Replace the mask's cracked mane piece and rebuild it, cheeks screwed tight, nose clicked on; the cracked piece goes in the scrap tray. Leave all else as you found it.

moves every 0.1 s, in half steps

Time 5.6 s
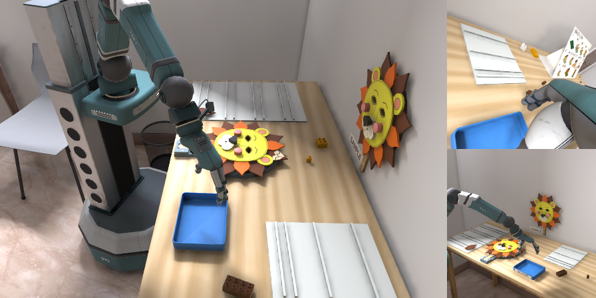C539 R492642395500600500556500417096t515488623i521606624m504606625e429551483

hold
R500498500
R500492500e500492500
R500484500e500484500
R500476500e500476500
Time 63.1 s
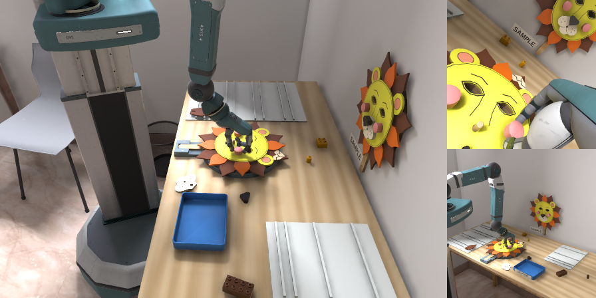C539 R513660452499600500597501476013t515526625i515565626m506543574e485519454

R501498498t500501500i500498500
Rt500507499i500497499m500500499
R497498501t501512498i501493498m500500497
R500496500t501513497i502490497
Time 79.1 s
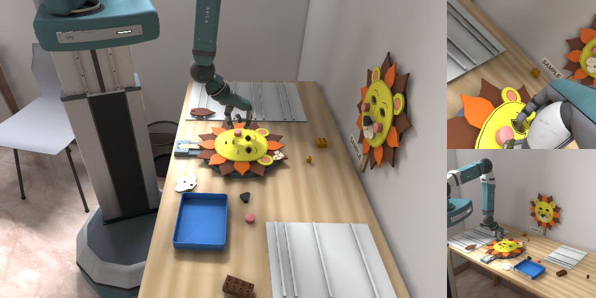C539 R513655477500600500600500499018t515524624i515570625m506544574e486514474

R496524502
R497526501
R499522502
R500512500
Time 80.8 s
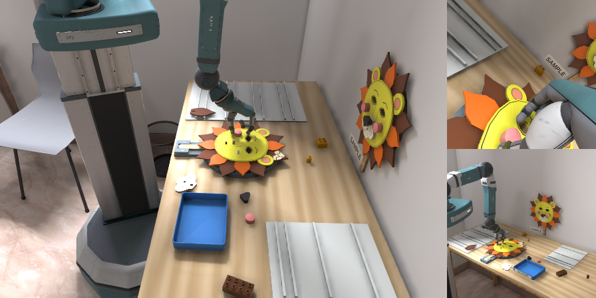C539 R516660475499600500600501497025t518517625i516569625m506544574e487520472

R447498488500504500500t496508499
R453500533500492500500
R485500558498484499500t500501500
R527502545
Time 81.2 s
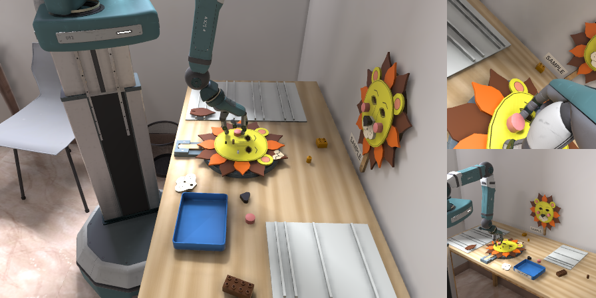C539 R509660479500600500600500500022t515524624i513578626m506544574e487520475

R554500515i502490500
R546498471500508500500i501496500
R514498443500514500500i500499500
R473498455501512498500
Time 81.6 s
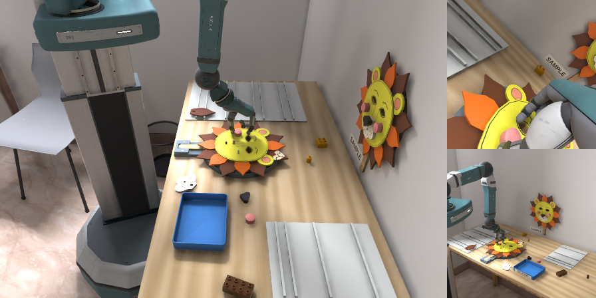C539 R516660475499600500600501497025t518516625i515569625m506544574e487519472

R447500488501504498500t496509499
R453500533500492500500t499504499
R485500558500484500500t500501500
R527500545499488502500t500499500
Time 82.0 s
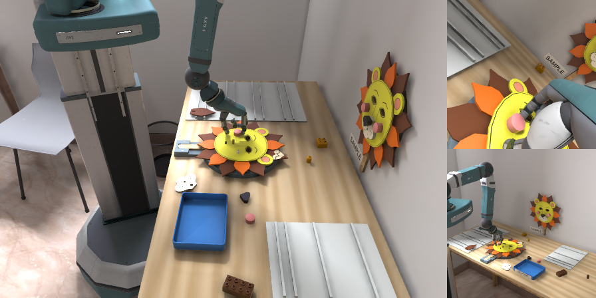C539 R509660479500600500600500500021t515524624i513578626m506544574e487520475

R554500515i502491499
R546498468500508500500i501496500
R513500441500516500500i500499500
R473498455t497505499i500501500
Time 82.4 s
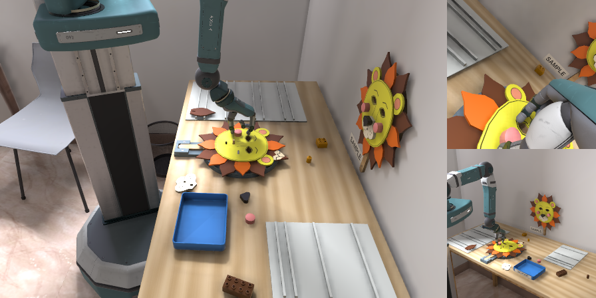C539 R516660475499600500600501497025t518516625i515569625m506544574e487519472

R446498490t496509499
R453500533500492500500t499504499
R485500558500484500500t500501500
R527502545i501495500
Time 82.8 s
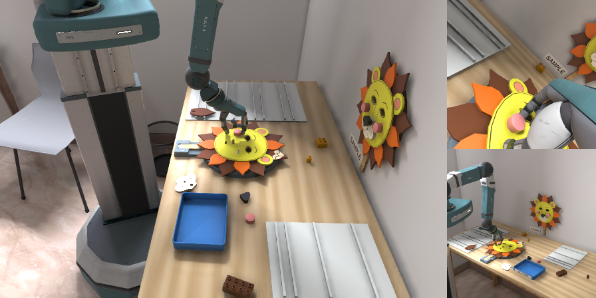C539 R509660477500600500600500499021t515524624i514578626m506544574e487520475

R554500515500496500500t500499500i501491499
R546498468500508500500i500496500
R513500441500514500500i500499500
R473498455501512498500
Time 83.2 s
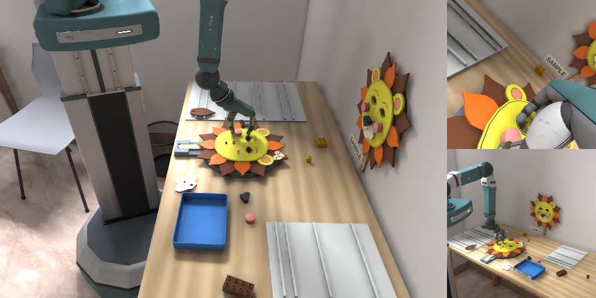C539 R516660475499600500600501497025t518516625i515570626m506544574e487520472

R447498488501504498500t496508499
R454500532500492500500
R485500558500484500500t500501500
R527502545
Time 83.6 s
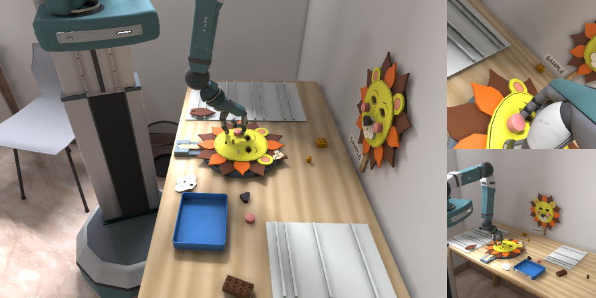C539 R509660479500600500600500500021t515524624i514577626m506544574e487520475

R554500515i502492499
R545498470500508500500i500497499
R513500441500514500500i500499500
R473498455i500501500
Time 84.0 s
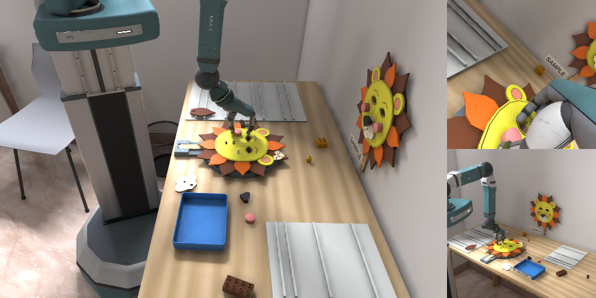C539 R516660476499600500600501497025t519517625i515570625m506544574e487520472

R447498488t496508499i500501500
R454500532500492500500
R485500558500484500500t500501500
R527502545i501495500
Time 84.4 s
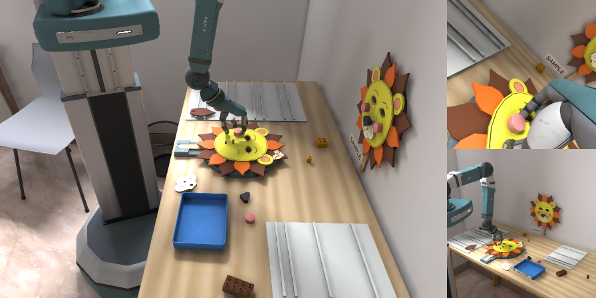C539 R509660477500600500600500499021t515524624i514577626m506544574e487520475

R553500512500498500500i501491499
R546498468500508500500i500497500
R515498442500514500500
R473498455500512500500i500501500
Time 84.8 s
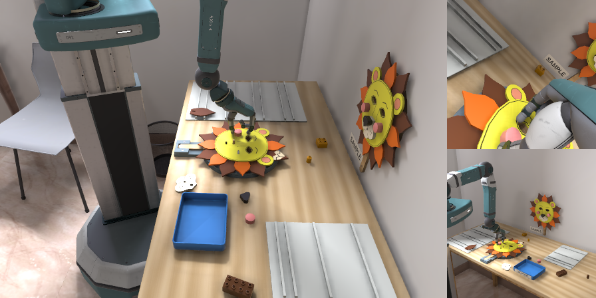C539 R516660475499600500600501497025t519516625i515570625m506544574e487519472

R447500488501504498500t495508499
R453500533500492500500
R485500558500484500500t500501500
R527500545i501495500
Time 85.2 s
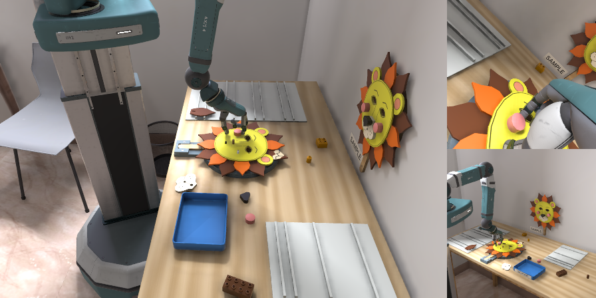C539 R509660479500600500600500500022t514524624i514577626m506544574e487520475

R554500515i501491499
R546498468500508500500i500496500
R515500442500514500500i500499500
R473500455i500501500
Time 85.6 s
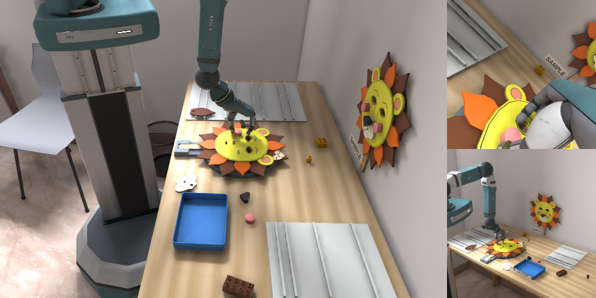C539 R516660475499600500600501497025t519516625i515570625m506544574e487519472

R447500488t495508499
R453500533500492500500
R485498558500484500500t500501500
R527500545i501495500
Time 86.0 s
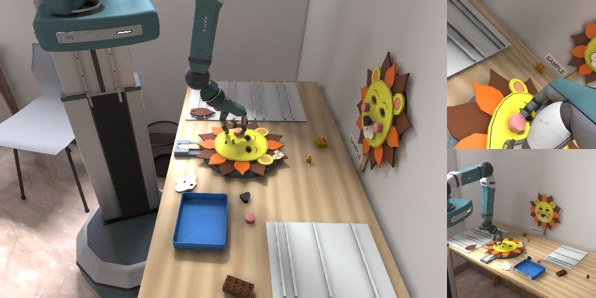C539 R509660479500600500600500501022t514524624i514578626m506544574e487520475

R555500513500498500500i502491499
R546500468500508500500i500496500
R512500442500514500500i500499500
R473498455501512498500t496504499i500501500
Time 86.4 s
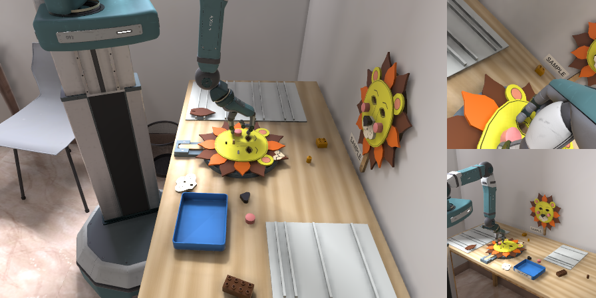C539 R516660475499600500600501497025t519517625i515570626m506544574e487519472

R447500488501504498500t495508499i500501500
R453500533500492500500
R485500558500484500500t500501500
R527500545499488502500i501495499
